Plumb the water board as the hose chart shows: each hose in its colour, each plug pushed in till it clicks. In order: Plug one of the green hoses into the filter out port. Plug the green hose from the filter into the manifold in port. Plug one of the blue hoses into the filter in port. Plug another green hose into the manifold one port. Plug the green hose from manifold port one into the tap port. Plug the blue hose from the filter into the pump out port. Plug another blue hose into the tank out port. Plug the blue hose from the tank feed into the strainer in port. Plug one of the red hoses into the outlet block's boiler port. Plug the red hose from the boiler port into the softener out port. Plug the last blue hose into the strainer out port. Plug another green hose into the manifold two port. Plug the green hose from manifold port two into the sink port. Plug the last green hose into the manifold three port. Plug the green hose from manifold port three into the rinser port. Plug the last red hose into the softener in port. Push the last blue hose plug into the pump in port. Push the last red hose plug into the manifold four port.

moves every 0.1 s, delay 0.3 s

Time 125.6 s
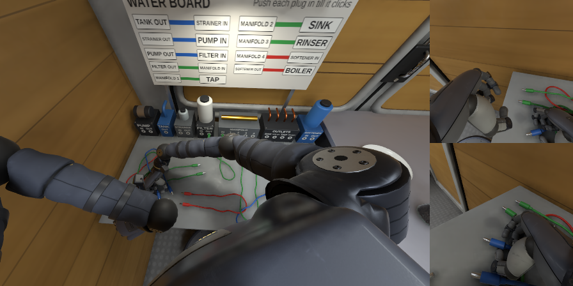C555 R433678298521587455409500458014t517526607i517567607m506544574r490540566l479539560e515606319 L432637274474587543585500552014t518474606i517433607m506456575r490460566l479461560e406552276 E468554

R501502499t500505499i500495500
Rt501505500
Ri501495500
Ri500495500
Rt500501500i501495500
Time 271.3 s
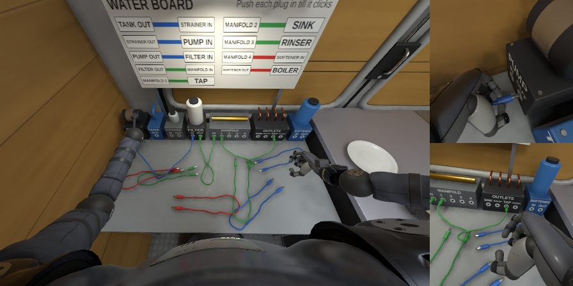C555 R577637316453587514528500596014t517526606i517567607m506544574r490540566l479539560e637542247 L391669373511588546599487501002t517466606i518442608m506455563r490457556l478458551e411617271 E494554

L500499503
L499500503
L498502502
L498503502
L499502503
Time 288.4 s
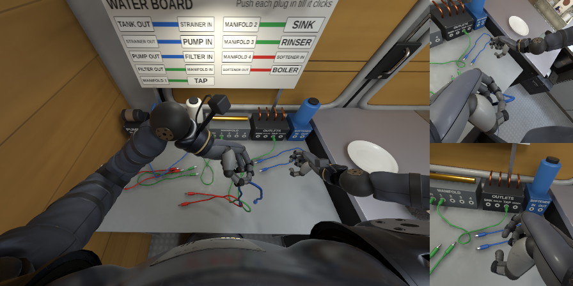C555 R577637316453587514528500596014t517526606i517567607m506544574r490540566l479539560e637541247 L520584279547551428442456431000t517462608i519448609m506455563r490457556l478458551e423605291 E494554

hold
hold
hold
hold
hold
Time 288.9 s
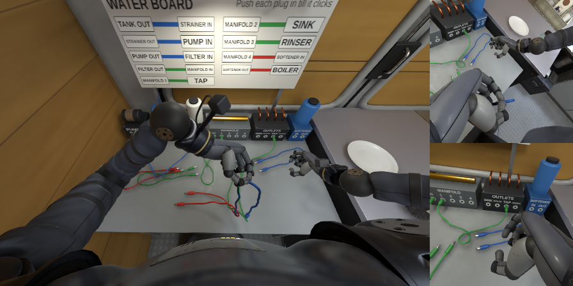C555 R577637316453587514528500596014t517526606i517567607m506544574r490540566l479539560e637541247 L520584279547551428442456431000t517462608i519448609m506455563r490457556l478458551e423605291 E494554

hold
hold
hold
hold
hold
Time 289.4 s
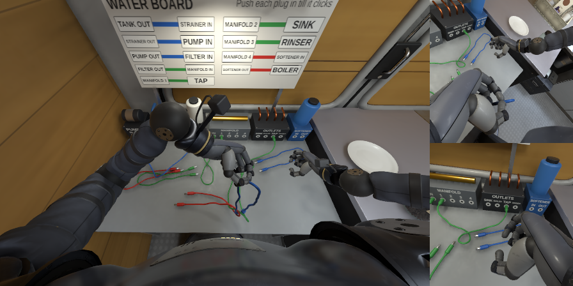C555 R577637316453587514528500596014t517526606i517567607m506544574r490540566l479539560e637541247 L520584279547551428442456431000t517462608i519448609m506455563r490457556l478458551e423605291 E494554

hold
hold
hold
hold
hold
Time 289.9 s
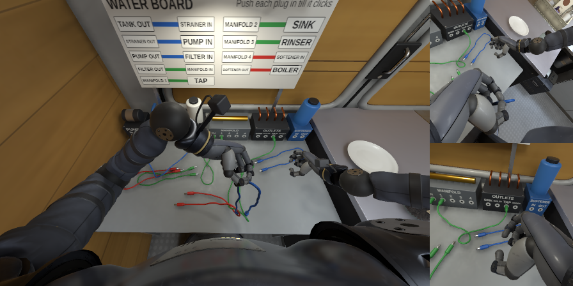C555 R577637316453587514528500596014t517526606i517567607m506544574r490540566l479539560e637541247 L520584279547551428442456431000t517462608i519448609m506455563r490457556l478458551e423605291 E494554

hold
hold
L500489500e497487509
L500477500e496474519
L500469500e498467523
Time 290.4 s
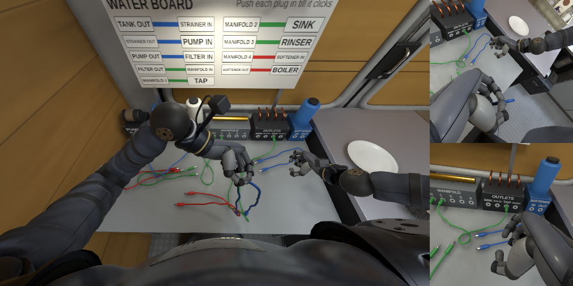C555 R577637316453587514528500596014t517526606i517567607m506544574r490540566l479539560e637541247 L520584279547551428442456431000t517462608i519448609m506455563r490457556l478458551e423605291 E494554

L500466500e498463522
L500469500e500469517
L500477499e503480511
L500487499
hold
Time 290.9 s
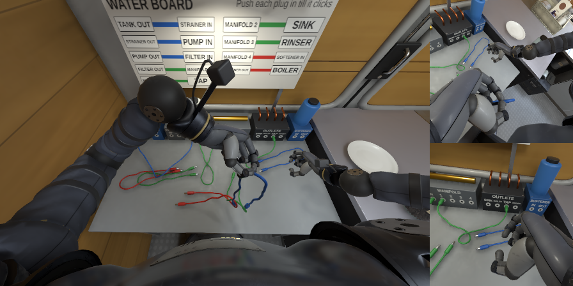C555 R577637316453587514528500596014t517526606i517567607m506544574r490540566l479539560e637542247 L520570279547551428442456431000t517462608i519448609m506455563r490457556l478458551e422591300 E494554

hold
hold
hold
hold
hold
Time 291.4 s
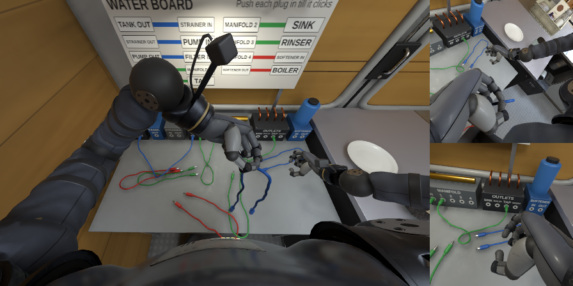C555 R577637316453587514528500596014t517526606i517567607m506544574r490540566l479539560e637542247 L520566279547551428442456431000t517462608i519448609m506455563r490457556l478458551e423585304 E494554

hold
hold
hold
hold
hold
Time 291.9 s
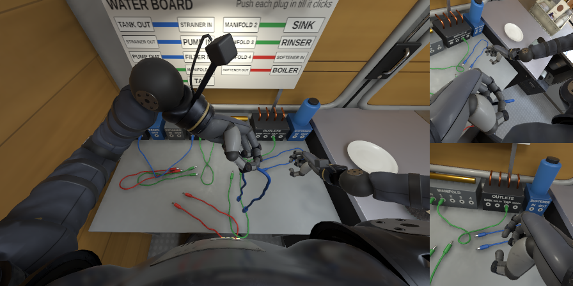C555 R577637316453587514528500596014t517526606i517567607m506544574r490540566l479539560e637542247 L520566279547551428442456431000t517462608i519448609m506455563r490457556l478458551e423585304 E494554

hold
hold
hold
hold
hold
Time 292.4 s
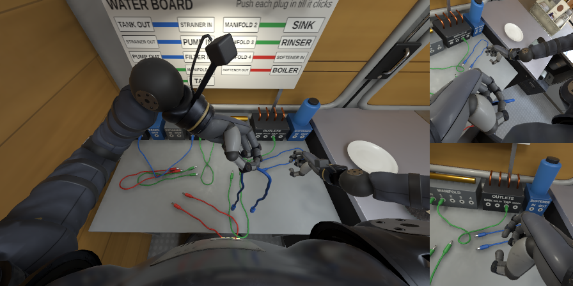C555 R577637316453587514528500596014t517526606i517567607m506544574r490540566l479539560e637542247 L520566279547551428442456431000t517462608i519448609m506455563r490457556l478458551e423585304 E494554

hold
hold
hold
hold
hold
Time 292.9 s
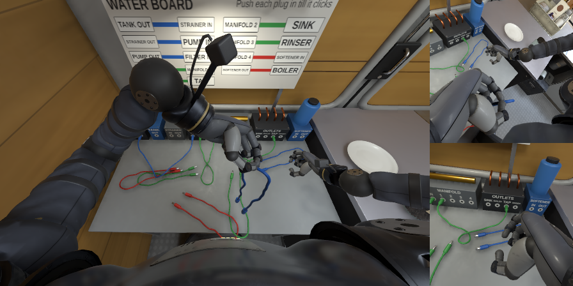C555 R577637316453587514528500596014t517526606i517567607m506544574r490540566l479539560e637542247 L520566279547551428442456431000t517462608i519448609m506455563r490457556l478458551e423585304 E494554

hold
hold
hold
hold
hold
